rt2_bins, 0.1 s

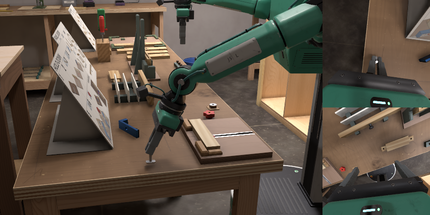R 534 0 235, 0 0 -100, 0 -100 0, 110. L 634 614 51, 43 7 -90, 15 -99 0, 6. Base. Camera 578 1480 503, 3 -93 -36, -100 -3 -1

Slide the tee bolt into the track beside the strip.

0 128 128 128 128 128 128 0 121 123 141 129 129 110 255 128 128 128
